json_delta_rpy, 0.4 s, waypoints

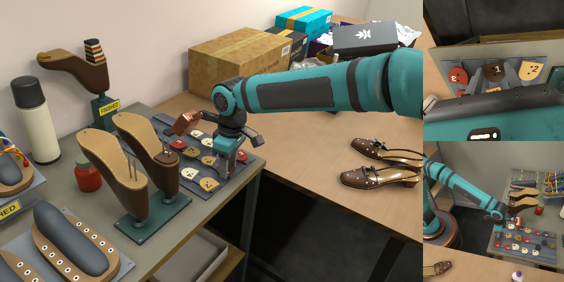R 684 -308 29, 0 0 -100, 14 99 0, 45. Base. Camera 489 389 622, 27 -77 -57, -93 -35 3

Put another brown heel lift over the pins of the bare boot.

{"arm": {"position": {"x": 0.0, "y": 0.0, "z": 50.0}, "rotation": {"roll": 0.2, "pitch": -0.1, "yaw": -0.1}, "grip": 0.32}, "base": {"forward": 0.8, "left": 0.1, "turn_left": 0.0}}
